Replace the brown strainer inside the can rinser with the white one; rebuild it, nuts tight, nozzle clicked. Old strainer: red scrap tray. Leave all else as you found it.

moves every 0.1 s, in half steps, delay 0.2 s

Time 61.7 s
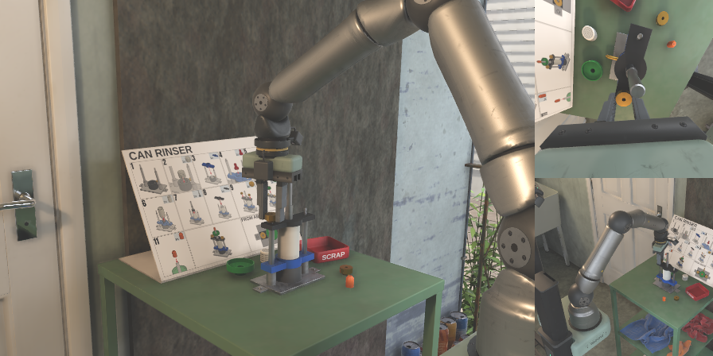C512 R502575515500600500591500460027e564474464

hold
hold
R501494502502464501500
R501494502502426501500
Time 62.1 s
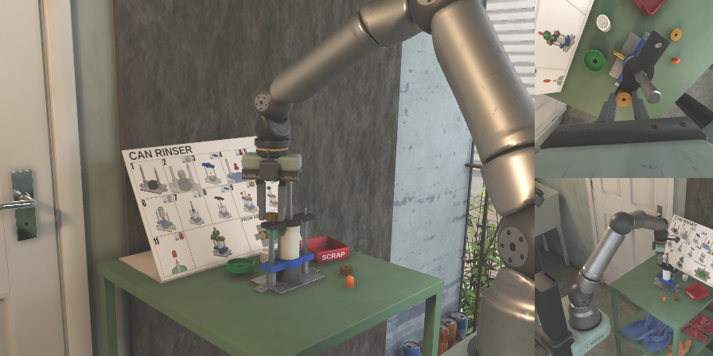C512 R502575515500600499598500481027e565475466

R501494502500406500500
R499494502500398500500
R499494502500402500500
R499494502500414500500e528514527
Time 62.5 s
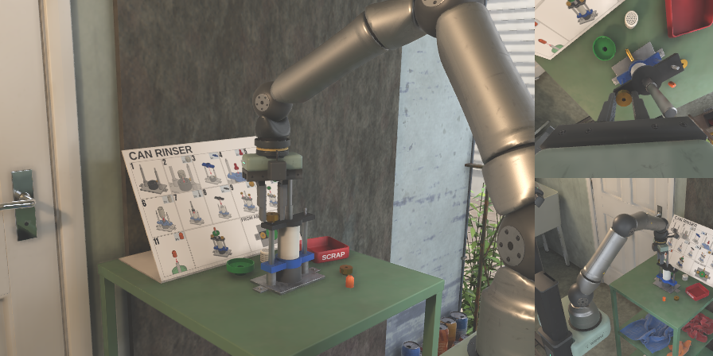C512 R502575515500600500593500537027e568476468

R499494502502448501500
hold
hold
R499482502
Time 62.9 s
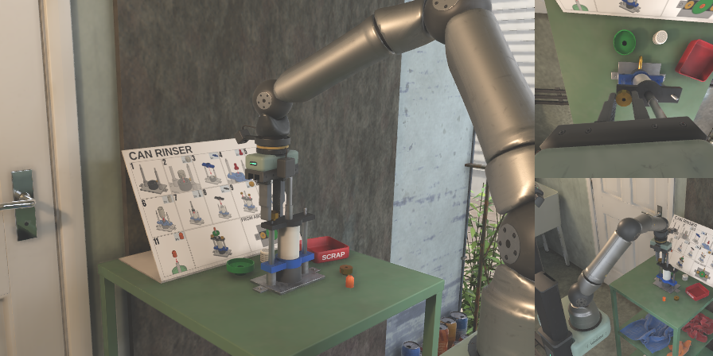C512 R502574515500600500563500578027e573478473

R501466498500506500500
R506466485500516500500
R516480467500526500500
R525508449500530500500
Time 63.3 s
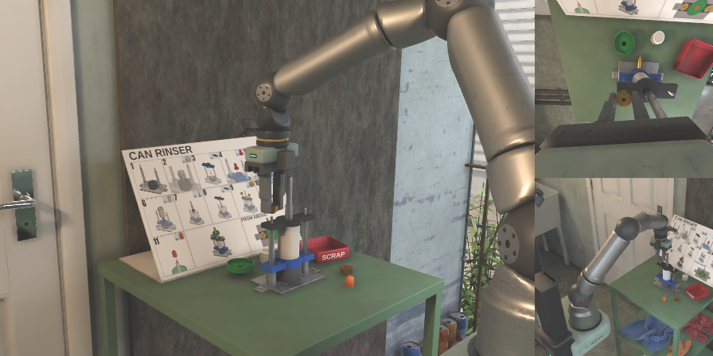C512 R502569515500600500566500575027e573477471

R530538440500530500500
R526554441498528499500
R514560446498526499500
R495566459500526500500
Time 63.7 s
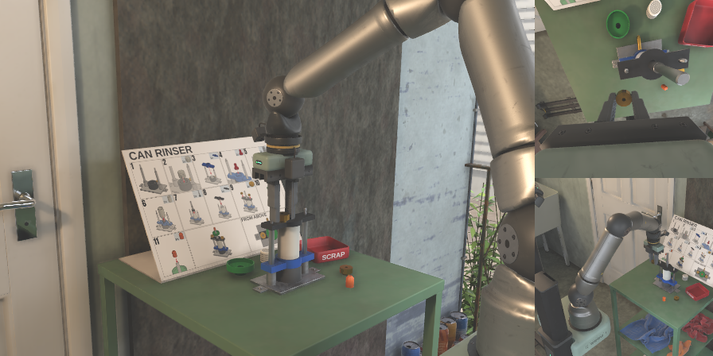C512 R508573503500600501581500559027e575471463

R479566473500526500500
R462564489500524500500
R448560501500524500500
R439560509500528500500
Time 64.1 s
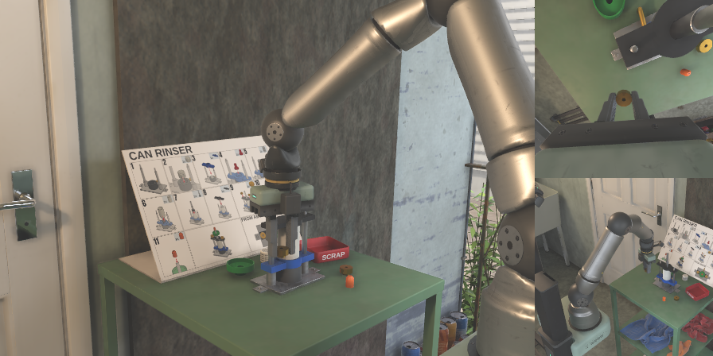C512 R505588496501600500591500542027e570472464

R438558513501530502500
R449556512502528501500
R462552508500526500500
R478542504500518500500
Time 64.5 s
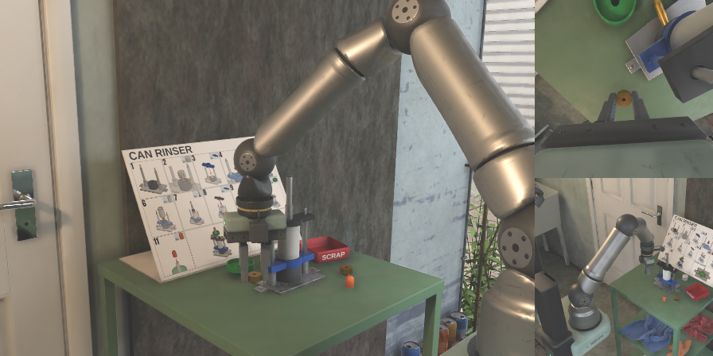C512 R492601498500600500598500521027e557482471

R493530502502508501500
R500514500
hold
R502502501
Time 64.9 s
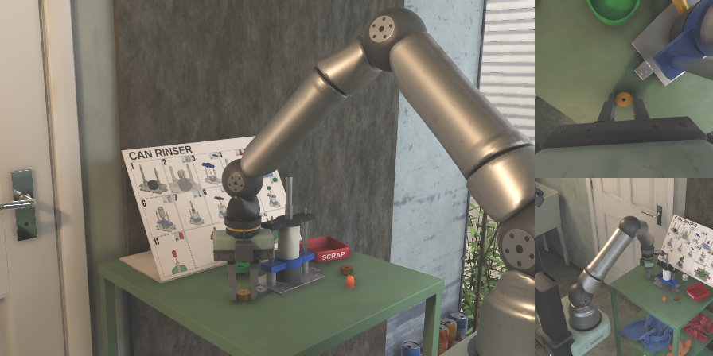C512 R488609498500600500599500510027e550489474

hold
R502502501500500500518
hold
hold
hold
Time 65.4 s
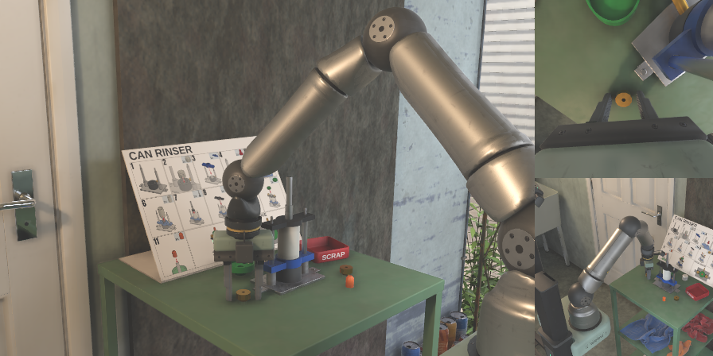C512 R488610498500600500599500510045e550489474

R500498500
R500486500
R500472500502502501500
R501462504508512500500
R503458511518526501500
R508460521532544497500
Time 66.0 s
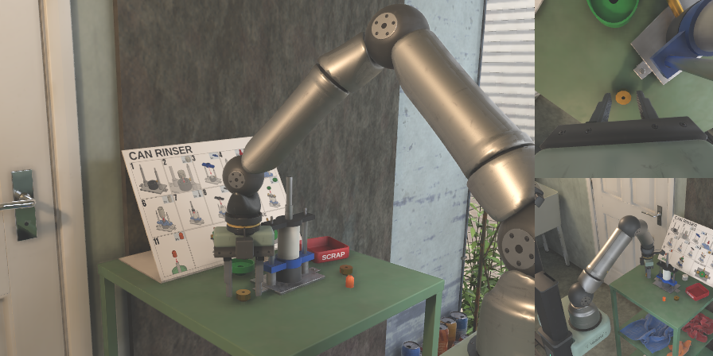C512 R489607498500600501600500510045e551487473

R515464527543556494500
R518470530547560489500
R524472532544562484500
R527476535542560479500
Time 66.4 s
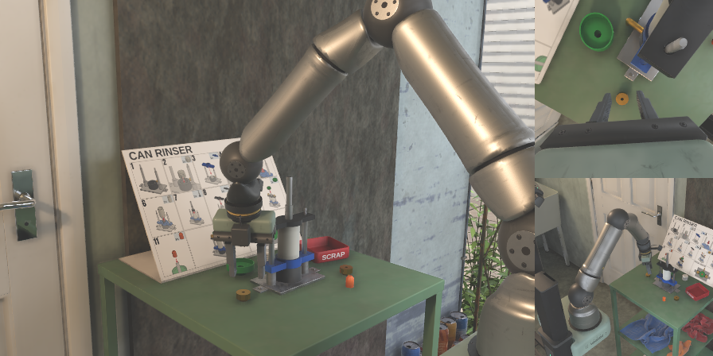C512 R491597503508596526596500473045e543478455

R530480534538556476500
R530490532530546477500
R528500531520532483500
R529518529509516490500
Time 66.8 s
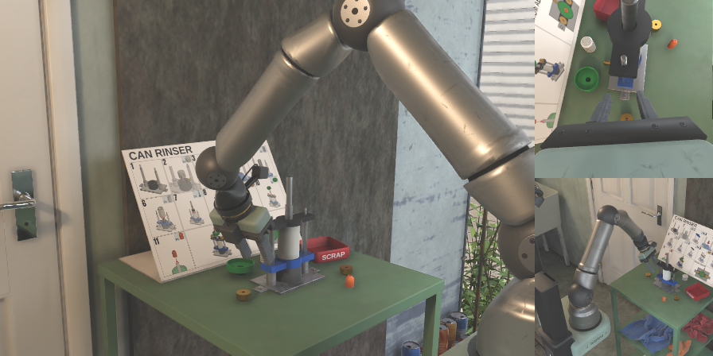C512 R496593510534584543578500438045e533482450

R524532524
R522532519
R515524513
R507512506
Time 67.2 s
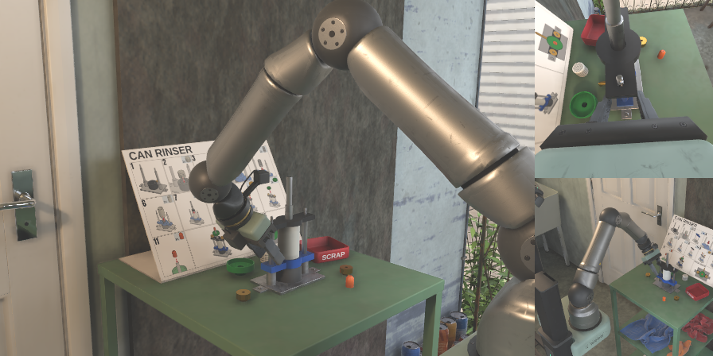C512 R502596516547577544568500427045e528488452

hold
hold
R500500500500500500479
hold
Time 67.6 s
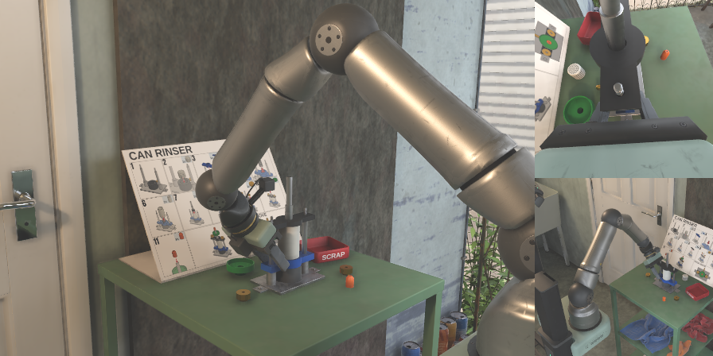C512 R504599518547577544568500427045e527490454

hold
hold
R500498500
R500490500
R500476500500500500490
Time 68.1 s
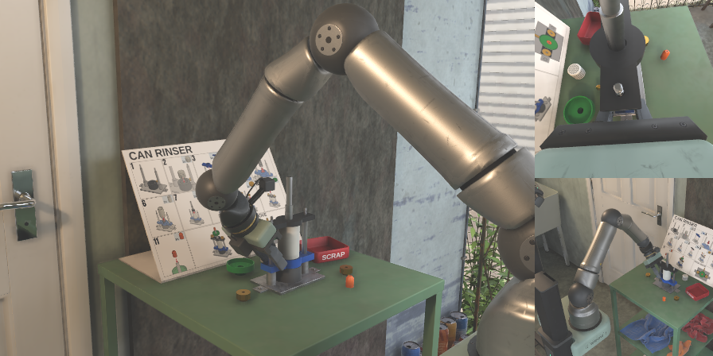C512 R504599518547577544568500427032e527490453

R500456500
R498438499
R500428500
R500426500
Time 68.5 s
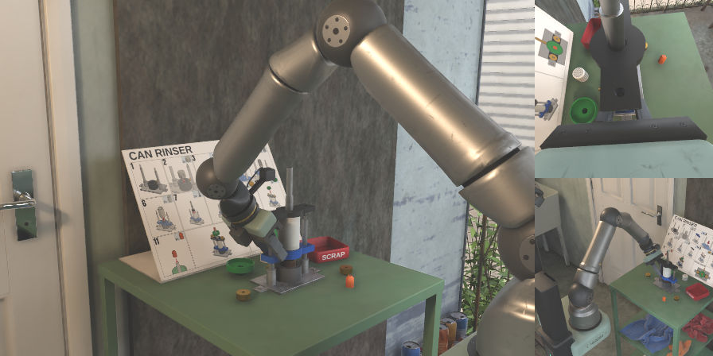C512 R504592518547577543568500427032e529487452

R500426500
R500428500
R502436501
R502446501
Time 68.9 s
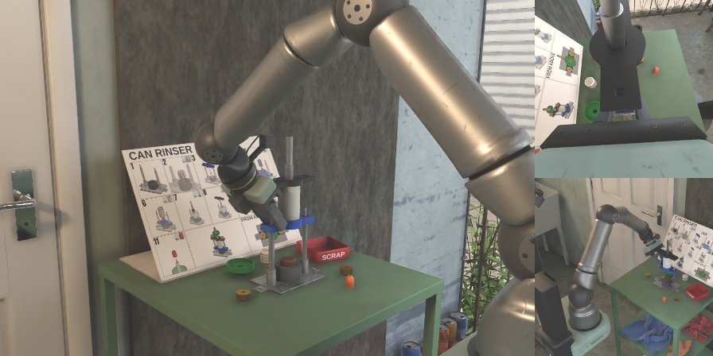C512 R504574518547577543568500427032e537478448

R504462493
R506478485
R514494475
R520504468
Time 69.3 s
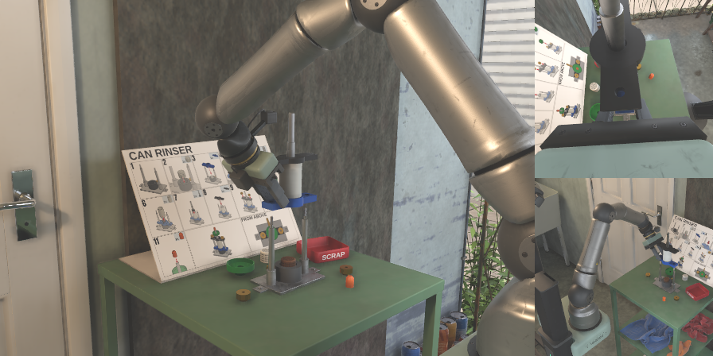C512 R505566517547577543568500427032e541475446

R521512463
R522522461
R522536461
R521546463
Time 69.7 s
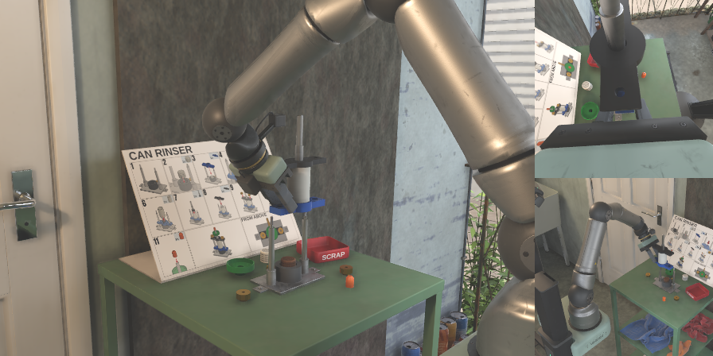C512 R509568510547577544568500427032e544472442

R520554466
R517560470
R517564472
R517568472
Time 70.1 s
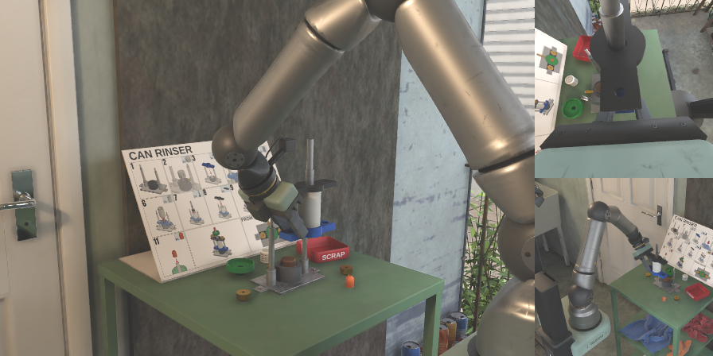C512 R514579502547577544568500427032e543472441

R516572473
R513574477
R509568484
R505558489
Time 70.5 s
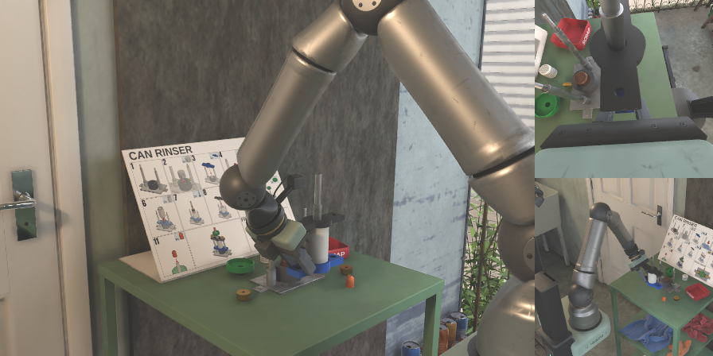C512 R517595496547577544568500427032e537476442

R502544494
R501530498
R500514500
hold
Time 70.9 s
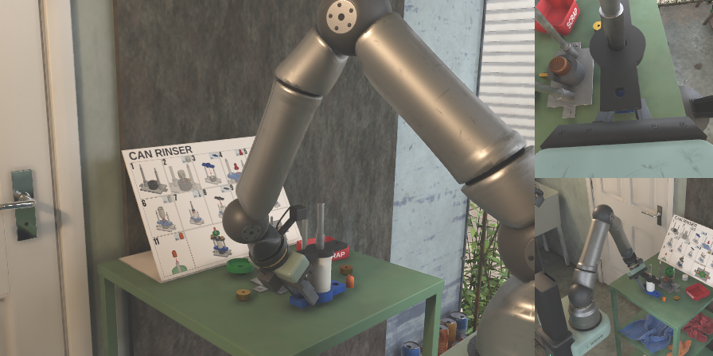C512 R518607494547577543568500427032e529483444

hold
R500502500500500500513
hold
hold
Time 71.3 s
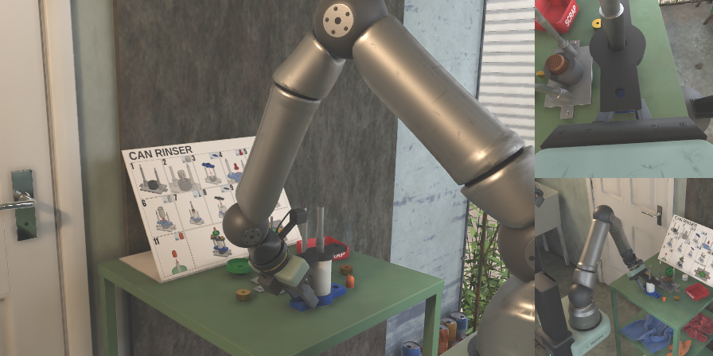C512 R518608494547577544568500427044e528484444

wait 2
R497494497
R492488493
R485476487
R478466483
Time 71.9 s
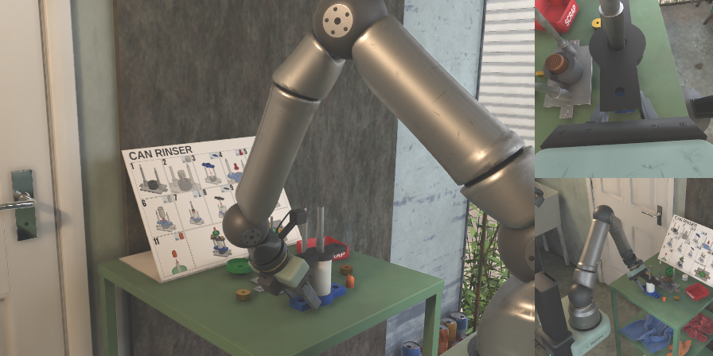C512 R518608493547577544568500427045e528484444

R464464496497500503500
R452470515491500508500
R445476532485500516500
R441480539478500525500
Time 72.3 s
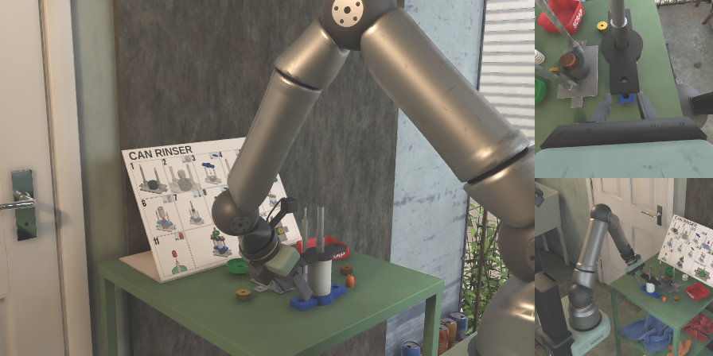C512 R511601492545579542568500427045e531481443

R443482544476500526500
R450482550475500528500
R468480557475500528500
R492476562475500528500
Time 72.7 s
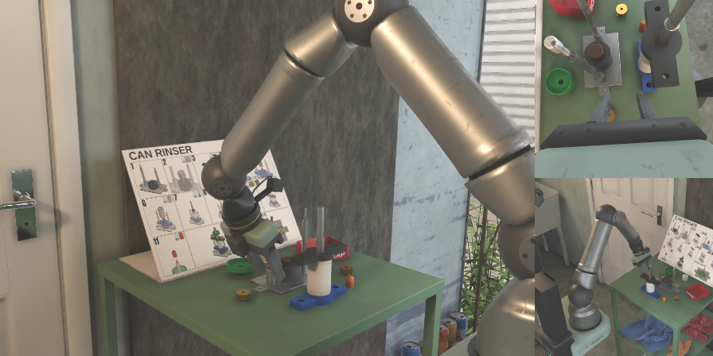C512 R500597499533589530568500427045e536480450

R517476557473500528500
R535478550473500528500
R545484545476500526500
R548486541478500525500
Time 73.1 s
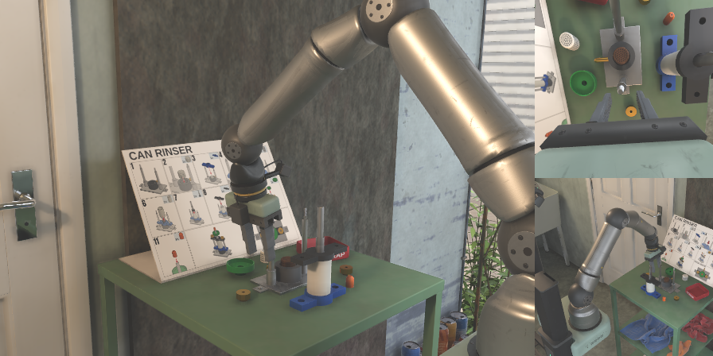C512 R498592512513598512568500427045e548479462

R544496536484500520500
R537508530488500513500
R520526516
R507538506
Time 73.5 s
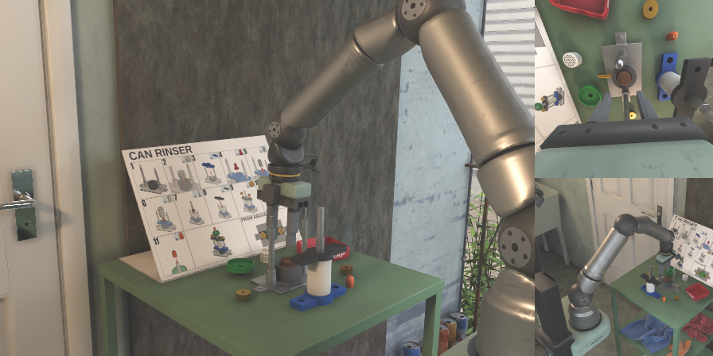C512 R509589522493600495568500427045e565480472

R500542500
R500540500
R500528500
R501518498
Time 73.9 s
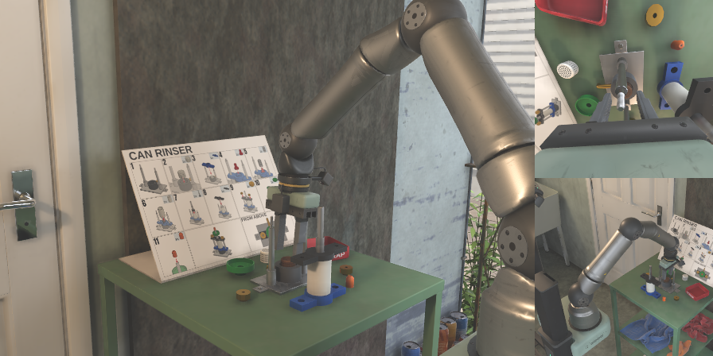C512 R510596523492599493568500427045e565483476

R500508500
hold
hold
hold
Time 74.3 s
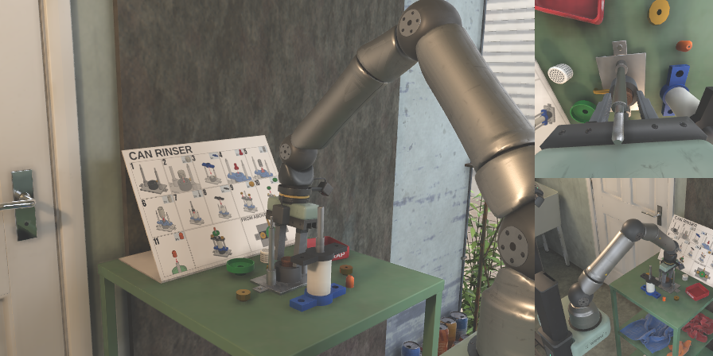C512 R511601523492599493568500427045e564485477

R500500500500500500460
R500500500500500500460
R500500500500500500460
R500500500500500500490
R500494500500500500490
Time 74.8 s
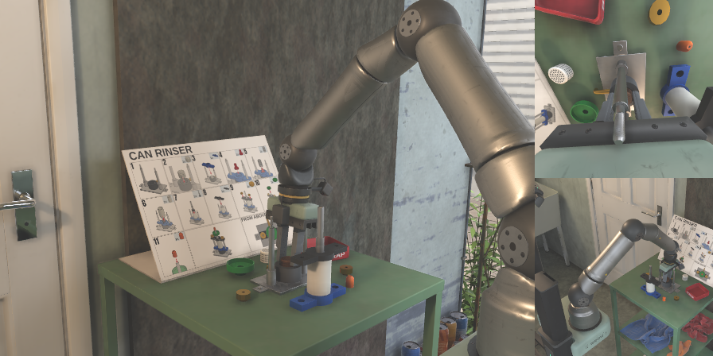C512 R510601524492599493568500427030e564485477

R500484500500500500490
R500472500
R500462500
R500458500
